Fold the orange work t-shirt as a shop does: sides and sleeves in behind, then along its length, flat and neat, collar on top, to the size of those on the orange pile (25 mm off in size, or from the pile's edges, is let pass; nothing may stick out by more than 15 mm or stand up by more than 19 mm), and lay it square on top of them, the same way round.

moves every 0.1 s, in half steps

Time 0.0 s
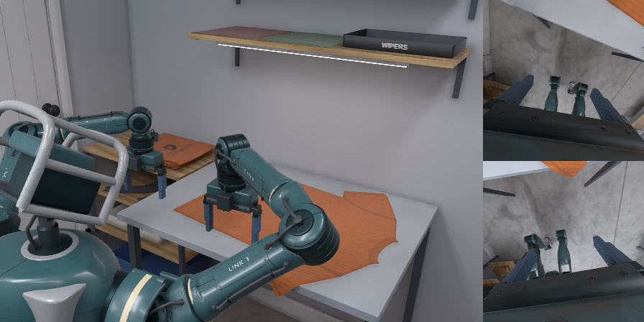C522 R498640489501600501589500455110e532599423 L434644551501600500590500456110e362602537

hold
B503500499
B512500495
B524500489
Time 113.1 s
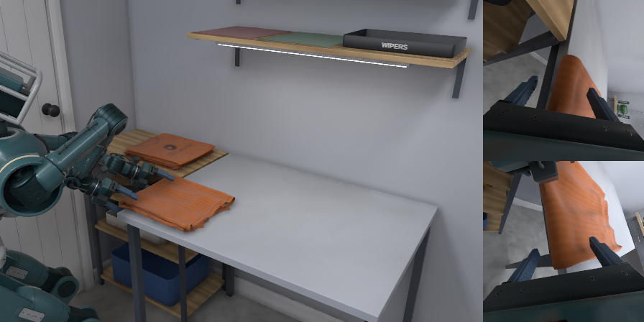C522 R405695628584553514554423465096e400607602 L432695669584549522554423465096e327666705

R503500497
hold
hold
R504498499 L506500498
R509496495 L509498495
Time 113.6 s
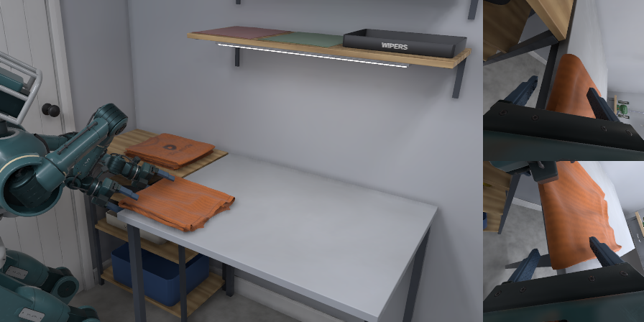C522 R405695628584553514554423465096e401607601 L432695669584549522554423465096e328667704

R509492495 L509492492
R506486495 L506484495
R503478497 L504478499
R500476500500500500492 L500474500500500500492
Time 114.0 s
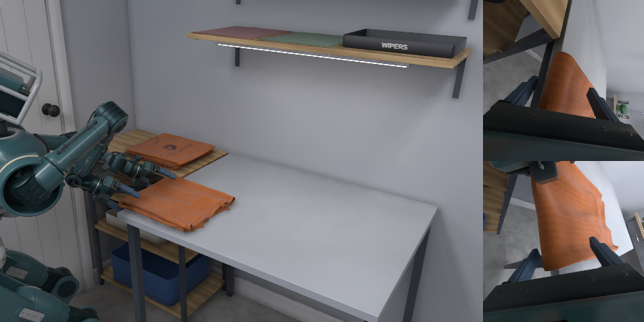C522 R407692627584553514554423465096e401604598 L434692668584549522554423465096e330665703

R498476501 L498476501
R497480503500500500483 L495482504500500500484
R494488505 L494488505
R492496506500500500480 L494494505500500500481
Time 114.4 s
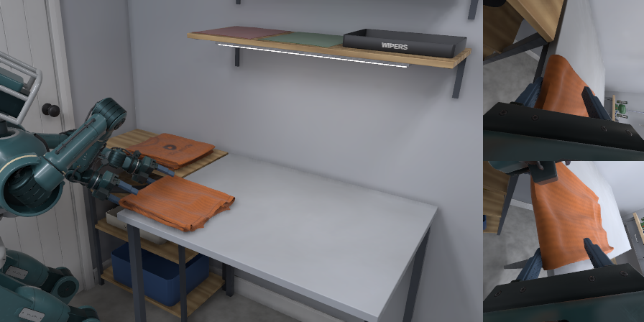C522 R406688627584553514554423465075e401601596 L433688668584549522554423465075e329664704

R492502506 L492502506
R491506505500500500478 L491508505500500500479
R491510505 L491510505e492496506
R491510505500500500480 L490510506500500500479e492496506
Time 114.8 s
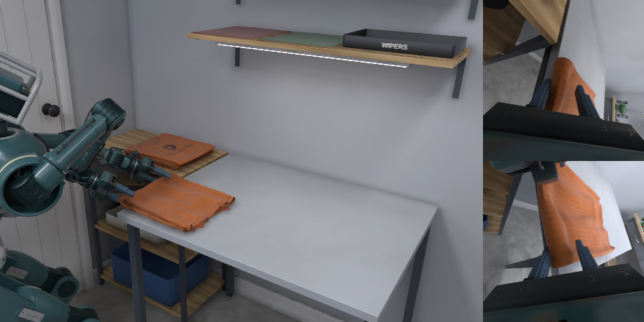C522 R404689629584553514554423465044e400602598 L431690669584549522554423465045e327664706

R491512505 L490512506
R491512508500500500490 L491514505500500500482
R492512506500500500490 L494512505
R493510504500500500490 L494510505500500500490
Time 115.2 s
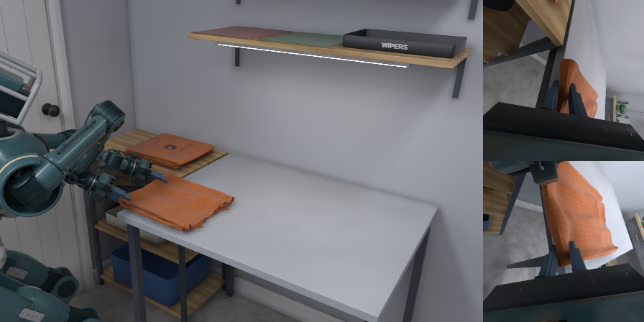C522 R402692630584553514554423465021e399604601 L429692671584549522554423465019e325665707

R493508504500500500490 L493510504500500500491
R495508504500500500492 L494508502500500500494
R497506503501500502494 L497506503500500500494
R498504501501500502495 L498506501501500502495
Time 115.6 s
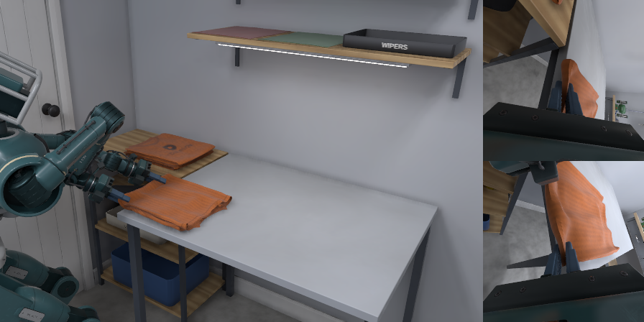C522 R401693630584552514553423465010e398606603 L428693671585548522553423465009e324665707

R498504501501500502495
R500504500500500503495 L500506503500500503500
R500504500500500503500
hold
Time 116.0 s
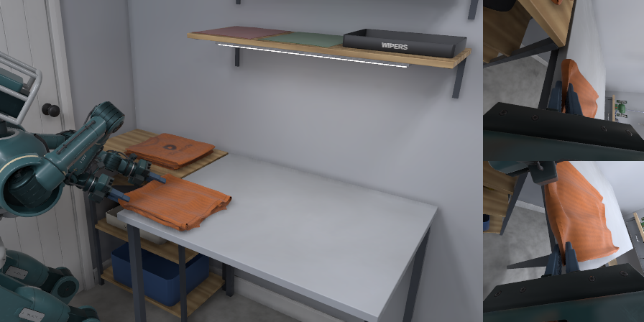C522 R401693631584552514553423465008e398606603 L428693671585548521553423465008e324665707

hold
R498496501501500504500 L497496503502498506500
R497484503504500507500 L497486503505498509500
R497468503505500512500 L497470503506500513500
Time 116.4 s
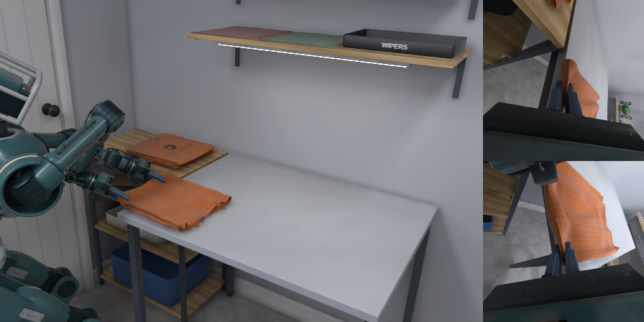C522 R401690631582555515556425464008e398604601 L428691672583551523556426464008e325664707

R498456501509500514500 L500456503509500514500
R500450500510500515500 L503448500510500515500e526450497
R503448497511500517500 L504448499511500517500e530446493
R506448498511500517500 L504448499511500517500e529448491
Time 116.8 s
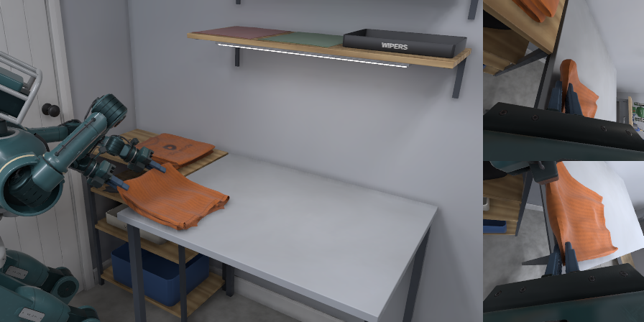C522 R401679631576563519564435459008e404596588 L428680672576559527564436458008e330654707

R506448498510500515500 L503450497510500515500e527456488
R504448499509500514500 L503448497509498514500e527456485
R503450497509500514500 L505448496509500514500e525452487
R503450497510500515500e515490425 L506448498510500515500
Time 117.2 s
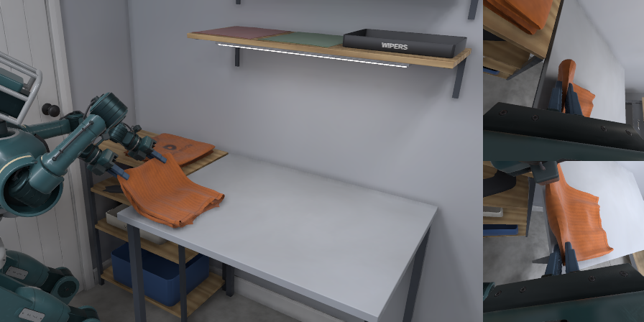C522 R402669630568569524571446455008e408591573 L429669671570564531571446454008e335644704

R505446496511500517500 L504448499511500517500
R504446499511500517500 L502446499513500518500
R504452499513502518500 L502450499513500518500
R504450499513502518500 L504446499513500518500
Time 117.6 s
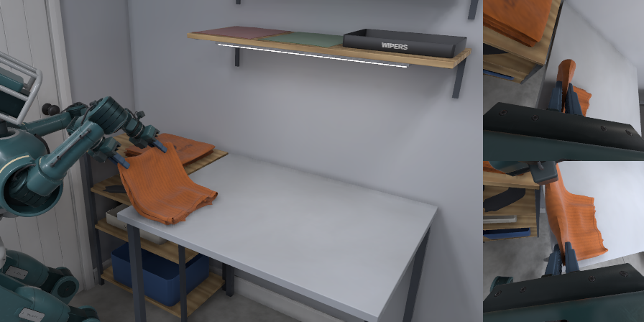C522 R403657630559575530577460450008e411589557 L430657670561570537577460450008e340634699

R503448497511500517500 L504446499511500517500
R502448499511500517500 L503448497511500517500
R503448500511500517500 L502448499511500517500
R504446499511500517500 L502446499511500517500
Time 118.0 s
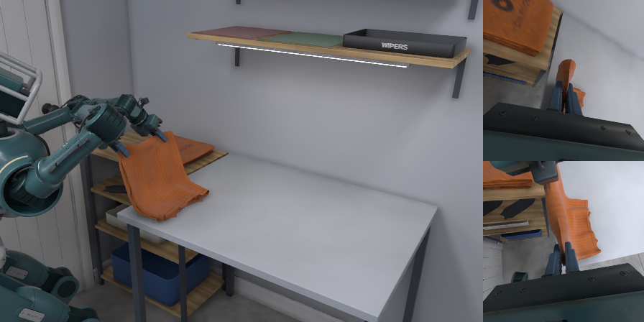C522 R403646629549579536581474448008e413591546 L430646670552574543581474448008e345625693

R503448497510500515500e501504460 L504448499510500515500
R503458497507500512500e498502470 L503458497509498511500
R503470500505500509500e499502480 L502470499506500508500
R501484502504500505500 L500486500504500505500
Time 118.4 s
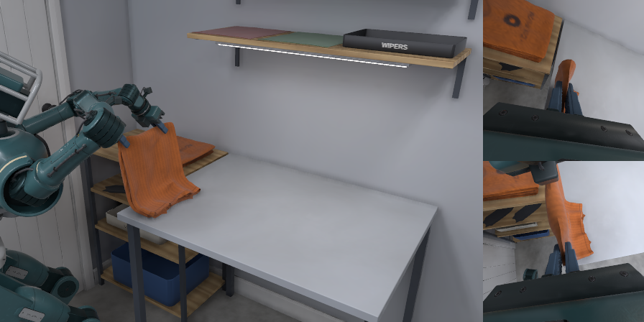C522 R404637629543581540583483447008e413592539 L431638670546576547583483446008e348618686

hold
L500500500
hold
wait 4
R500496500 L500496500
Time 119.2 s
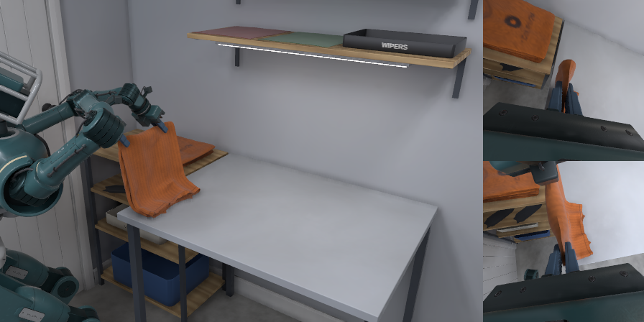C522 R404637629543581541583483447008e413592538 L431637670545575547583484447008e348618686

R500486500e500486500 L500484500e500482500
R500470500e500468500 L499468498e498464501
R499456498e500458500 L499454498e500454500
R499446498e499456498 L500446500e500452497
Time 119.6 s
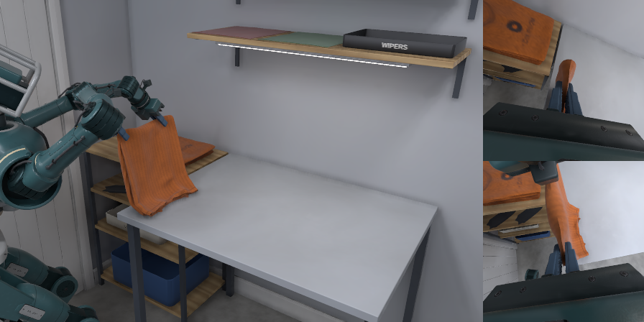C522 R403630629543581541583483447008e413586538 L431630670545575547583484447008e348612686

R500448500e499456498 L500448500e500454497
R500454500e500458500 L500454500e500456500
R500458500e500458500 L500458500e500458500
R500460500e500458500 L500460500e500458500
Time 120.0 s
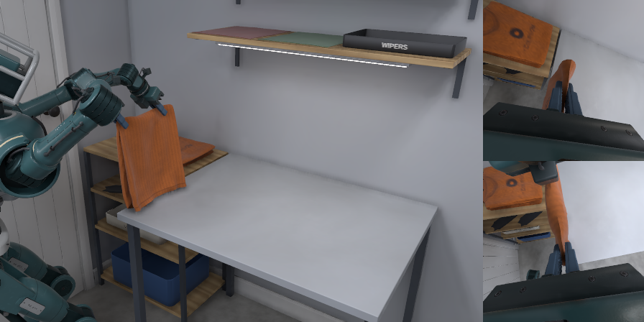C522 R404619629543581541583483447008e413577538 L431619670545576547583484447008e348602685

R500458500e500458500 L500460500e500458500
R500462500e501458502 L500462500e498460501
R500472500e503460503 L500470500e500464503
R499488498
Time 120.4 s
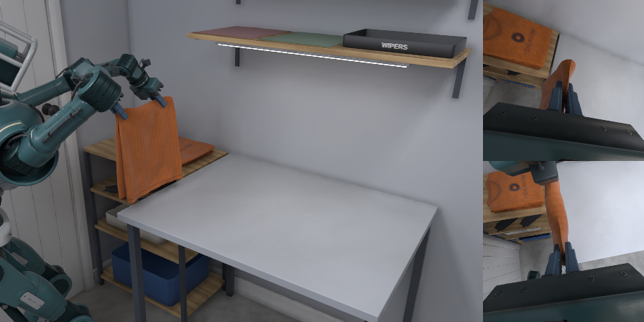C522 R404612629543581541583483446008e413568538 L431612670545575547583484447008e348593686

hold
hold
hold
hold
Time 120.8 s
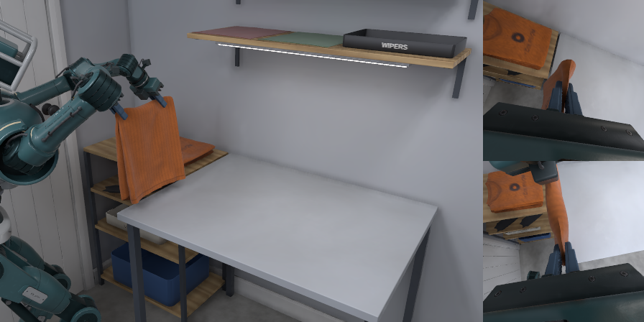C522 R404612629543581541583483447008e413567538 L431613670545575547583484447008e348593686

hold
hold
hold
hold
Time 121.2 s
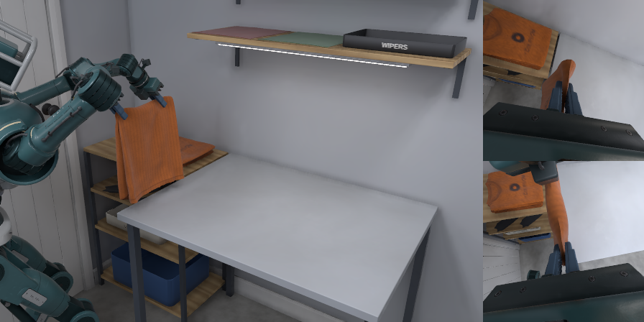C522 R404612629543581541583483447008e413567538 L431613670545575547583484447008e348593686

hold
hold
R498490501501500504500 L497490500501500504500
R496478501505500509500 L494478500505500509500
R491468502509500514500 L490466501509502514500
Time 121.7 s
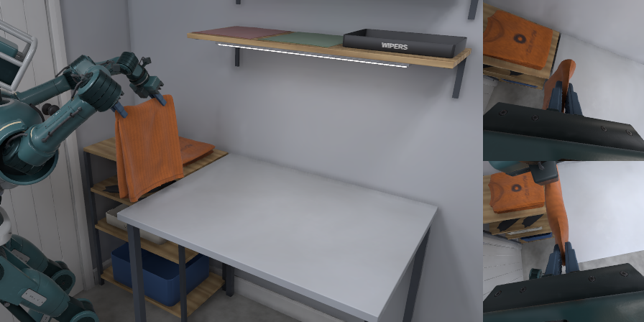C522 R403610629540581542583486446008e414568538 L430610670543576548583487446008e348591684

R487462503511500517500 L487460503511502517500
R481460508512502521500 L481460508514500520500
R473464512514502522500 L475464511515500521500e495460475
R467472517515500521500 L469472516514500520500e484456487
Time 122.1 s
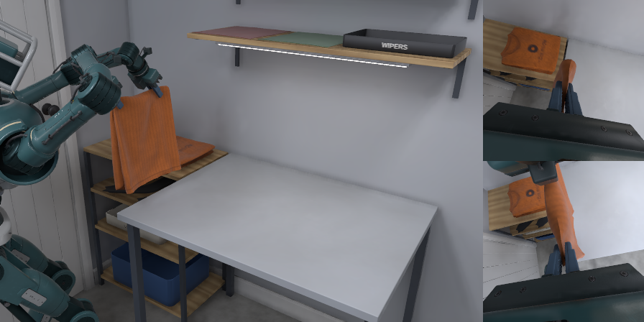C522 R399602631529582549584503445008e414569535 L426602671533577555584504445007e348584679

R461480519513500518500 L463478521513500518500e477460498
R458484522511500517500 L458486525511500517500e474466506
R460488523510500515500 L457488523510500515500e471468509
R460492523510500515500 L457492523509498514500e471468509
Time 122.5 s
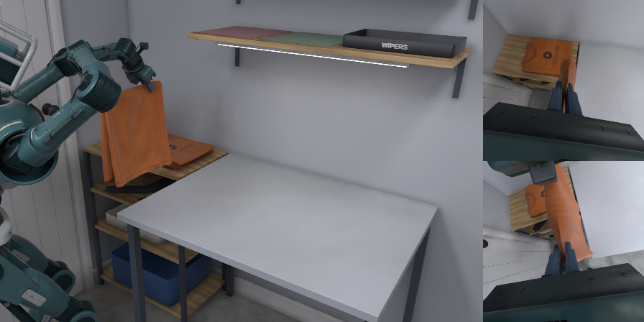C522 R390599635519581556582518446008e414568538 L418599676524575562582518446007e343576680

R458494525509500514500 L458494525507498515500e470468507
R458496525507500512500 L459496526506500513500e466470510
R460498523506500510500 L458498525506500510500e465472511
R461498525508498509500 L461498525506500508500e465474511
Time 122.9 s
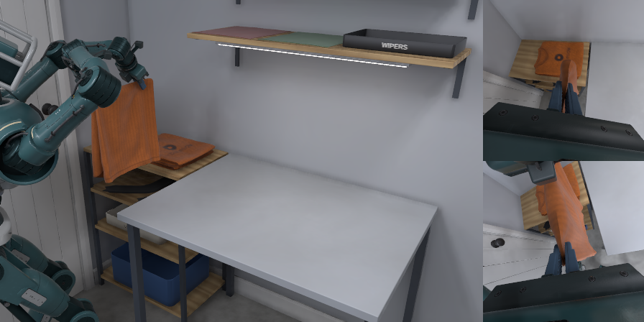C522 R382598640512579560580528447008e413566542 L409598681517573566580528447007e335570682

R462498526506498508500 L462498526505500509500e464474510
R461500528505500509500 L461500528505500509500e464474507
R462500526505500509500 L462500526505500509500e464474504
R471498522505500506500 L470500523504498507500e471480503
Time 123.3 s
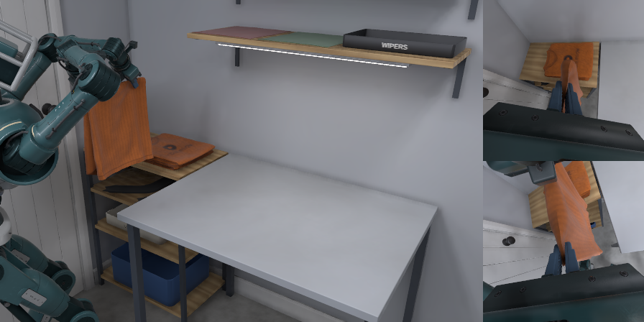C522 R373598646507577563578535449008e411563548 L400598687513572568578535448007e327564684

R479498515504500505500 L479500515504498505500e480486501
R489500509 L491500508503500503500e489492499
R497500503
hold
